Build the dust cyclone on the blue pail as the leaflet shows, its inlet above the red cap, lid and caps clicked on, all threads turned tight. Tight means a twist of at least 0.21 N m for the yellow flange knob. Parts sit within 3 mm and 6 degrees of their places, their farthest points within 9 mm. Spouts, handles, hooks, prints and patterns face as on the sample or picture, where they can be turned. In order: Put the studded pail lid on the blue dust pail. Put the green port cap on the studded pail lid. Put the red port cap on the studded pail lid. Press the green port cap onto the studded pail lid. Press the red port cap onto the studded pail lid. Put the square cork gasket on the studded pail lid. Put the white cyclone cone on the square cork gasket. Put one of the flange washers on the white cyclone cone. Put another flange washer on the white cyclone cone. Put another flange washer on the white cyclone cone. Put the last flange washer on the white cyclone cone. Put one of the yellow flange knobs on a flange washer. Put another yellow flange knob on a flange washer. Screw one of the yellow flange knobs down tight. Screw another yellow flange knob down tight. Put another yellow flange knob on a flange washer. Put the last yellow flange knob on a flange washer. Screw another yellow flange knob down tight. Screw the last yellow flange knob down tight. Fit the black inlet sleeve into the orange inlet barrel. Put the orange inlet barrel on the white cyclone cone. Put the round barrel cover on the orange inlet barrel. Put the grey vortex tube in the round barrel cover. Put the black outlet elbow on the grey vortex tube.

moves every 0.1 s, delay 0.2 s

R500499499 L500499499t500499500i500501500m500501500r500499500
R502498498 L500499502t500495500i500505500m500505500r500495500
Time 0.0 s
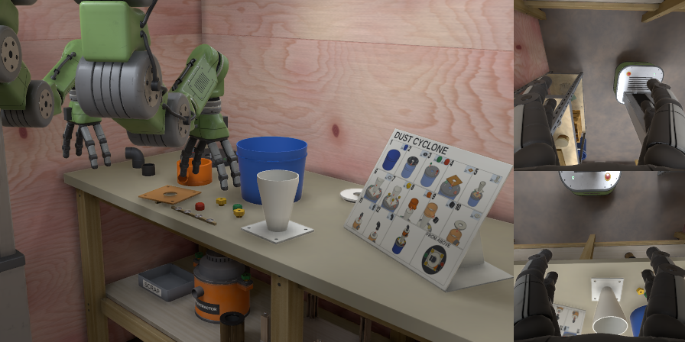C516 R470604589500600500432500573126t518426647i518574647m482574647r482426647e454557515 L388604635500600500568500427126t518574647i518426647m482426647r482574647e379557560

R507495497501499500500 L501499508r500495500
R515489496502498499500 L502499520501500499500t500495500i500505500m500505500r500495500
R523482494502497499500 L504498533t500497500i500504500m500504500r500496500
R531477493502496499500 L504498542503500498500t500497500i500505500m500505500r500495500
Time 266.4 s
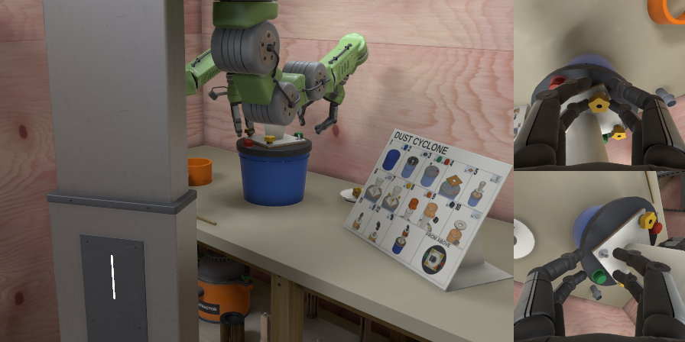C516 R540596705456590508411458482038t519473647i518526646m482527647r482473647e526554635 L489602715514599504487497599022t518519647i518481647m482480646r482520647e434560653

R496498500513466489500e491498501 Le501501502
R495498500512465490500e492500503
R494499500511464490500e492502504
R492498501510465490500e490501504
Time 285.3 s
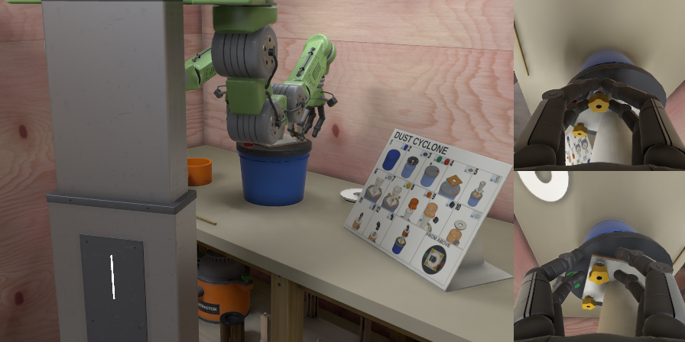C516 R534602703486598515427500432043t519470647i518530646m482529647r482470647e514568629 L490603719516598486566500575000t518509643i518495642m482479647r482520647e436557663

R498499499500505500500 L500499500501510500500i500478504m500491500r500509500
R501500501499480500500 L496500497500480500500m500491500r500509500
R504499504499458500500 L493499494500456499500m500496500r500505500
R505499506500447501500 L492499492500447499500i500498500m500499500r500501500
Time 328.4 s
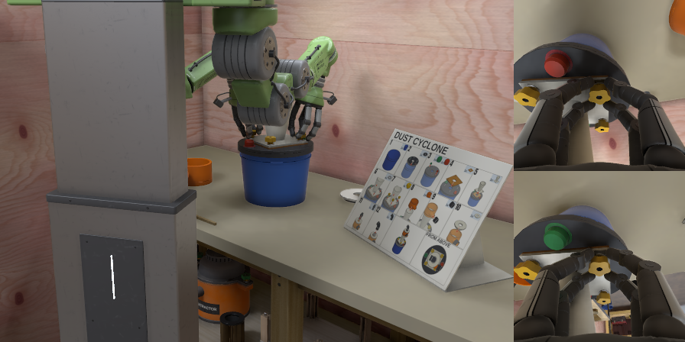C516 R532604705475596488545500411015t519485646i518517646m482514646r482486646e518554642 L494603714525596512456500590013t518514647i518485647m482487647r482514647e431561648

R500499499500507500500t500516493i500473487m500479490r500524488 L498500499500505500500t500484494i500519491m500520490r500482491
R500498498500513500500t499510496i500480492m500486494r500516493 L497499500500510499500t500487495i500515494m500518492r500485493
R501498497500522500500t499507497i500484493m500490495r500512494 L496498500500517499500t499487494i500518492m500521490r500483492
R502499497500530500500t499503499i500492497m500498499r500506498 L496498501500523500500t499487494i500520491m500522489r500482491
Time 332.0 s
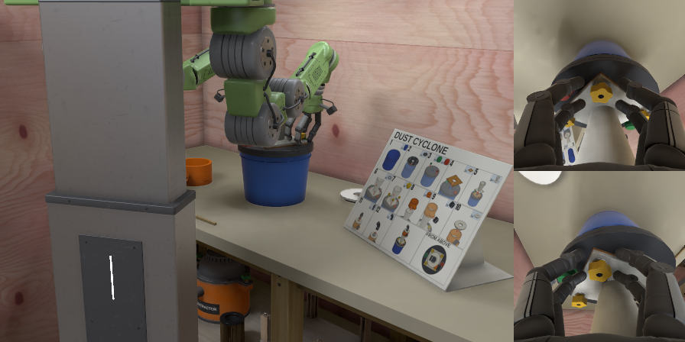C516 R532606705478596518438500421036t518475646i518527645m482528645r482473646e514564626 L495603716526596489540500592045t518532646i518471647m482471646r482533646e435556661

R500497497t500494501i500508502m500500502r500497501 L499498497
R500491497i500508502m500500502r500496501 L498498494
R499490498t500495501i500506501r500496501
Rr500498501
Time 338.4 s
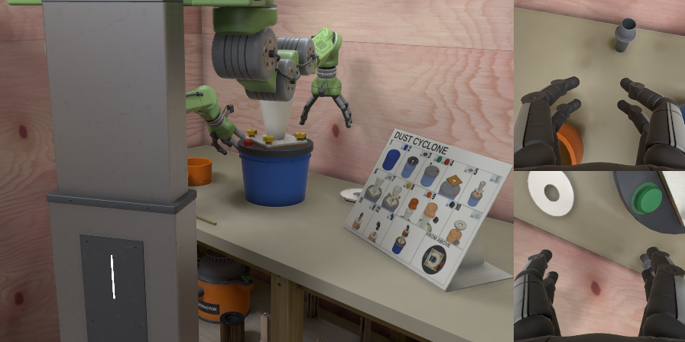C516 R555599735504598520404499527126t518426646i518574647m482574647r482427647e522541651 L481630764539576552580500440056t519536646i518464647m482465646r482536646e423570662

R498483498e501482502 L499482498e501481503
R499475498e501476502 L499475498e501476503
R499472497e501474502 L499473498e501476503
R499472497e501474502 L499472499e501475503
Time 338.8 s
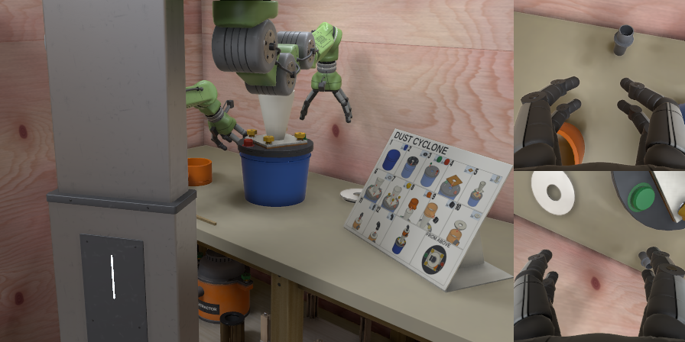C516 R555592735504598520404499527126t518426646i518574647m482574647r482427647e521534651 L481623764539576552580500440056t519536646i518464647m482465646r482536646e423563662

R498476498e501475502 L499475499e501475503
R498480498e501478502 L499479499e501477503
R499484498e501482502 L499484499e501480504
Re501490502 L499492499e501488504
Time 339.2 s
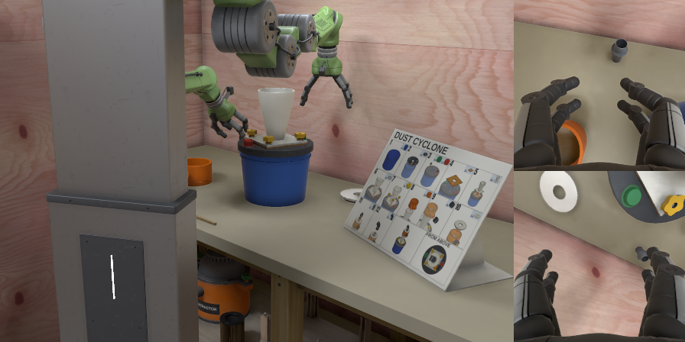C516 R555581735504598520404499527126t518426646i518574647m482574647r482427647e521524651 L481612764539576552580500440056t519536646i518464647m482465646r482536646e423553662

Le501495503
hold
hold
L499498498
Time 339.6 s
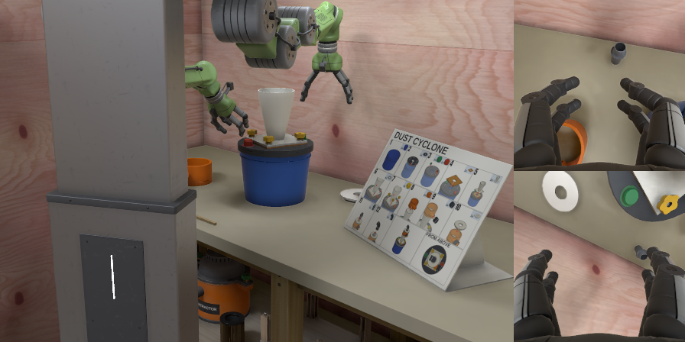C516 R555580735504598520404499527126t518426646i518574647m482574647r482427647e522521651 L481610764539576552580500440056t519536646i518464647m482465646r482536646e423550662

hold
R498498497 B500505501
B502515503
B504528505
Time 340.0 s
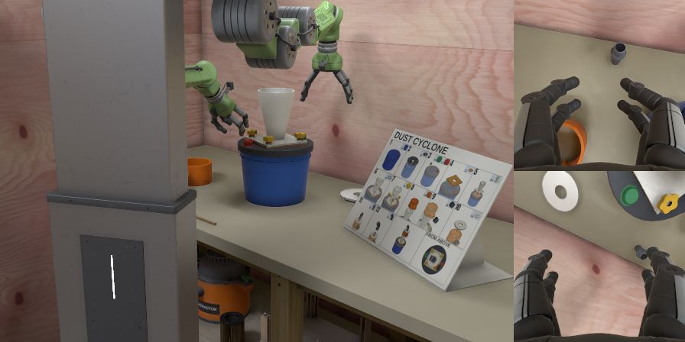C516 R555579735504598520404499527126t518426646i518574647m482574647r482427647e521521651 L480610764539576552580500440056t519536646i518464647m482465646r482536646e423550662

B505539507
B506549509
B507555511
B507558512
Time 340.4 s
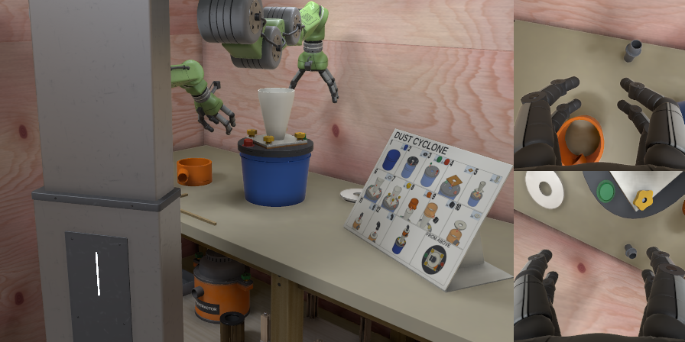C516 R537580744504598520403498525126t518426646i518574647m482574647r482427647e504521659 L462610771537576553582500442056t519536646i518464647m482465646r482536646e405550668

B507559512
B506558511
B506553510
B505546509
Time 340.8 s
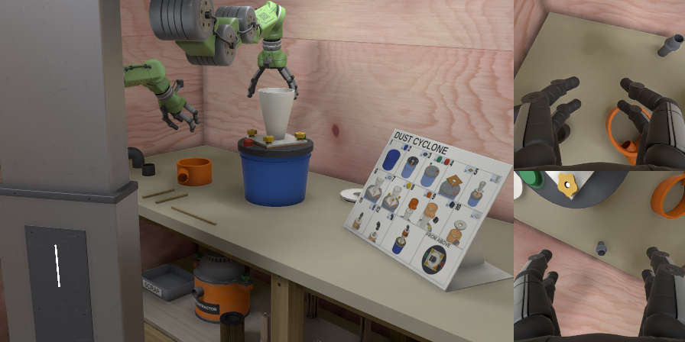C516 R509579756504598520403499522126t518426646i518574647m482574647r482427647e484521668 L434610781536576554583499445056t519536646i518464647m482465646r482536646e385550675

B505537508
B503527506
B502515503
hold
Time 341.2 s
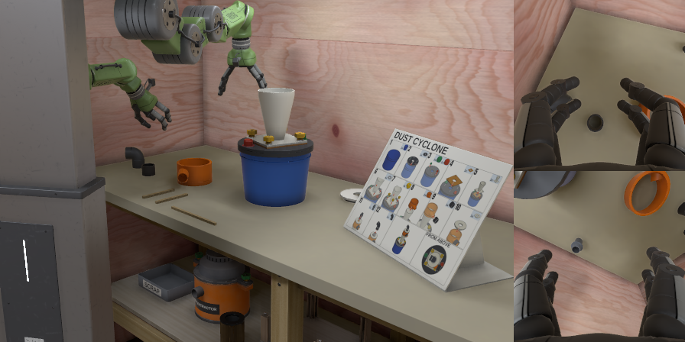C516 R486579765503598520402499520126t518426646i518574647m482574647r482427647e462521678 L410610788535576555585499447056t519536646i518464647m482465646r482536646e363550681

hold
hold
hold
hold
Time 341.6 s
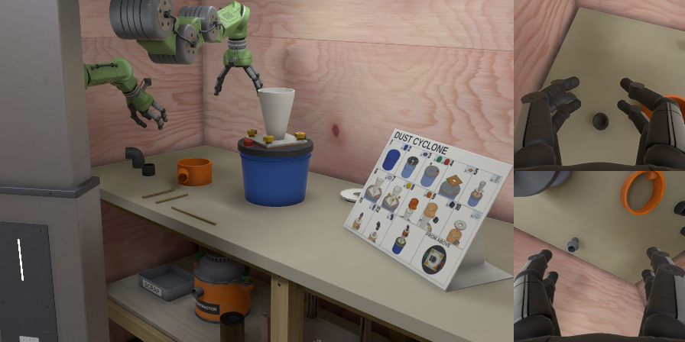C516 R486579766503598520402499520126t518426646i518574647m482574647r482427647e459521679 L409610788534576555585500447056t519536646i518464647m482465646r482536646e360550682

hold
hold
hold
hold
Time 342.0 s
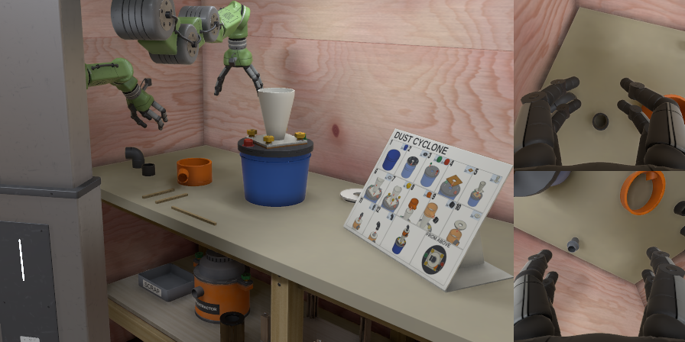C516 R484579766503598520402499519126t518426646i518574647m482574647r482427647e458521679 L408610789535576555585500447056t519536646i518464647m482465646r482536646e359550682

R497503496e501498502 L499504495500500501500e500506501
R490507495 L496512492499500501500
R481513493500499500500e496503499 L492524486498500501500e497524493
R473520490500498499500 L490533481498500501500e495529489
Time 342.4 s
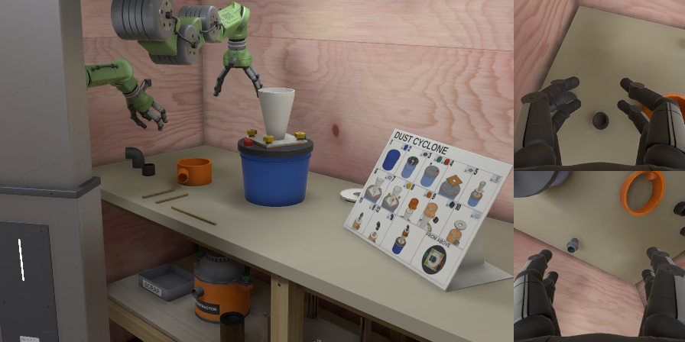C516 R484581766503598520402499519126t518426646i518574647m482574647r482427647e458521679 L408612788534577554585500447056t519536646i518464647m482465646r482536646e359551682

R467526489 L489540478500500500500
R464531487500498500500 L490538480502500498500
R464531488500498500500 L493528485
R465533488500498500500 L497518491502500499500
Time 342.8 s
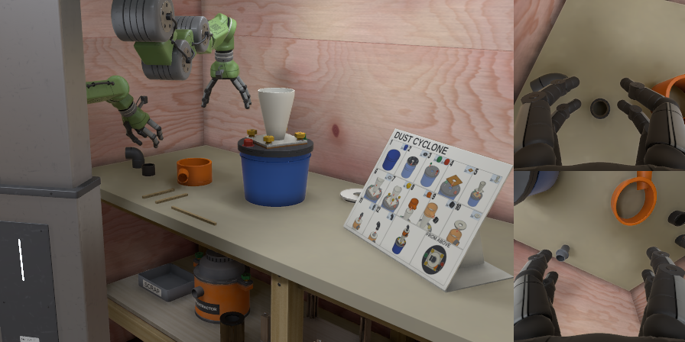C516 R470592762503598520401499517126t518426646i518574647m482574647r482427647e450531673 L404629779534577554585500447056t519536646i518464647m482465646r482536646e356565674

R467534489500498500500 L499508497
R468536490500498500500
R471537490
R474539491500499500500 L500499499
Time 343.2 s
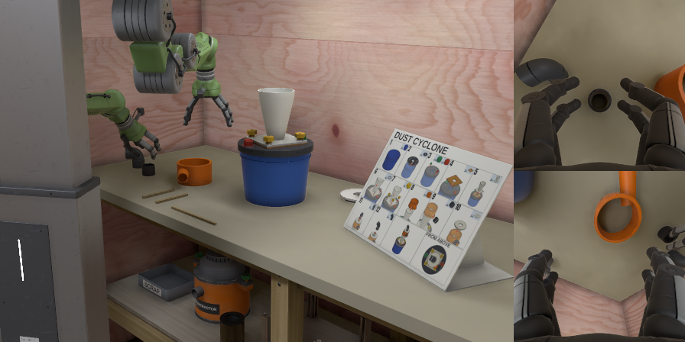C516 R457605758503598520401500514126t518426646i518574647m482574647r482427647e444539669 L403634777535576555585500447056t519536646i518464647m482465646r482536646e355568672

R481537493
R488535495500499500500
R495525497
R498515498
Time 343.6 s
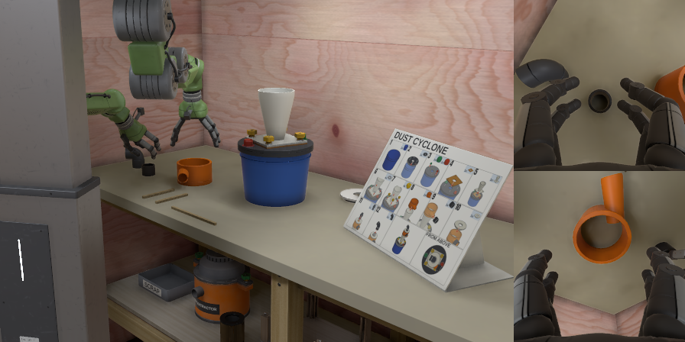C516 R447624755503598520401500513126t518426646i518574647m482574647r482427647e439550666 L403634778535576555585500447056t519536646i518464647m482465646r482536646e355568672

hold
R500501498
hold
hold
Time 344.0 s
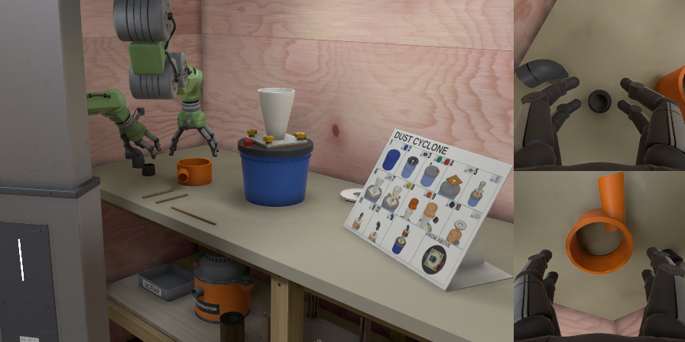C516 R447628755502598520401500513126t518426646i518574647m482574647r482427647e439551666 L403634778535576555585500447056t519536646i518464647m482465646r482536646e355568672

hold
hold
R499499500
hold
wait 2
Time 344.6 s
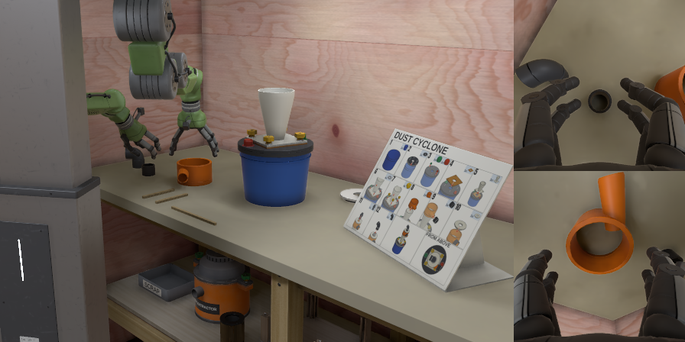C516 R447628755502598520401500513126t518426646i518574647m482574647r482427647e439551666 L403634778535576555585500447056t519536646i518464647m482465646r482536646e355568672

R500499499 L500503498
R500500499 L499509498
R500505499e500506502 L499517497499500501500e501500503
R500512498500501500500 L499523496
R500520497 L500523497
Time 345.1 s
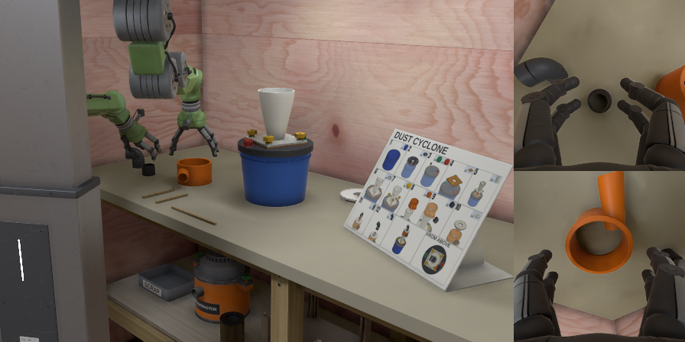C516 R447628755502598520401500513126t518426646i518574647m482574647r482427647e439552667 L403637777535576555585500447056t519536646i518464647m482465646r482536646e355568673

R500523498501501500500t500503500i500497500m500498500r500502500 L500521498t500498500i500502500m500502500r500498500
R500520498t500505502i500494502m500494502r500506502 L500515499t500496500i500506500m500505500r500495500
R500513498t500502500i500499500m500499500r500501500 L500510498t500498500i500502500m500502500r500498500
R500506499t500504499i500497499m500497499r500504499 L499505498t500495500i500505500m500505500r500495500
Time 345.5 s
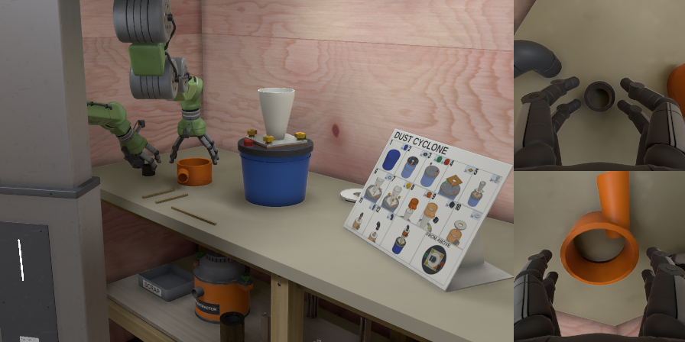C516 R447636755503598520401500514126t518427646i518573647m482573647r482427647e439555667 L403646777534577554585500447055t519536646i518465647m482465646r482536646e356570675

R499502499t500503499r500502499 Lt500495500i500505500m500505500r500495500
Rt500504500i500497499m500497499r500503499 L499499499
Rt500503501i500496500m500496500r500504500 Lt500495500i500505500m500505500r500495500
Rt500503500i500495500m500495500r500505500 Lt500495500i500505500m500505500r500495500
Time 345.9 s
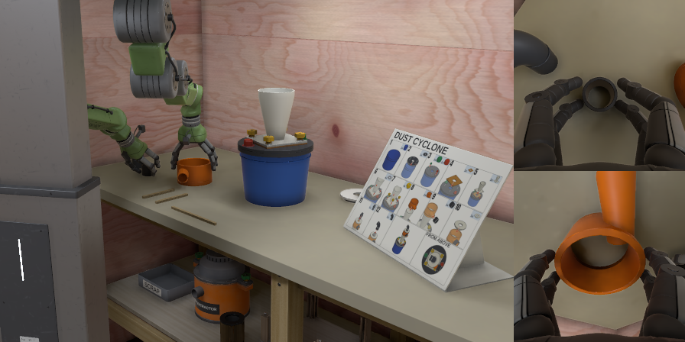C516 R447640755503598521401500514120t518432646i518568647m482568647r482432647e439557668 L403649777534577554585500447045t519531646i518470647m482470646r482531646e357570676

Rt500503500i500495500m500495500r500505500 Lt500495500i500505500m500505500r500495500
Ri500495500m500496500r500504500 Lt500495500i500505500m500499500r500499500
Rt500503500i500501500m500501500r500499500 Lt500494499i500509498m500509498r500491498
Rt500506501i500488502m500488502r500512502 Lt500484494i500524491m500524491r500476492
